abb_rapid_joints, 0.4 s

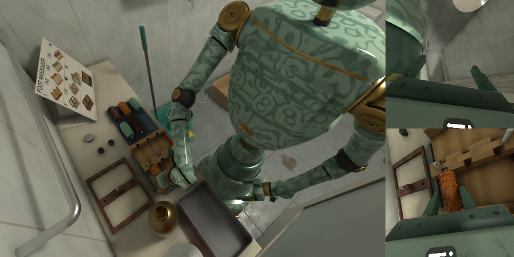R joints 51 4 -80 58 62 -118 17, 484 -139 812, 19 -55 -81, -96 6 -26, 47. L joints -21 19 -27 69 125 -25 -153, 176 135 635, 46 -62 -64, 89 29 36, 110. Torso joints 413. Base. Camera 602 141 1606, -41 -39 -83, -75 66 6
T_ROB_R: MoveAbsJ [50.6,4.3,-79.6,58.3,61.5,-118.4,16.9], vmax, fine, tool0;
T_ROB_R: g_MoveTo 46.6;
T_ROB_L: MoveAbsJ [-21.5,19.1,-26.8,69.4,125.0,-24.8,-152.8], vmax, fine, tool0;
T_ROB_L: g_MoveTo 110.0;
Set_torso [413.4];
Set_base [0.0,0.0,0.0];

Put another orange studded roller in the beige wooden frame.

T_ROB_R: MoveAbsJ [48.9,14.9,-73.3,77.8,71.7,-136.3,24.6], vmax, fine, tool0;
Set_base [0.1,0.0,0.0];
